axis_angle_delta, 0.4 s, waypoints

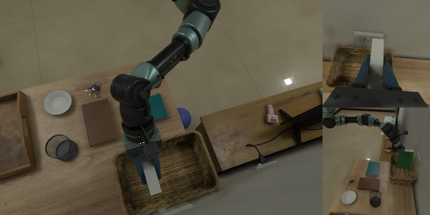R 696 -166 268, 65 0 -76, 0 -100 0, 28. Camera 716 -189 817, -32 18 -93, 31 95 8

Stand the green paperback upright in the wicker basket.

position: 0.1 0.0 -7.0; gripper: 0.0
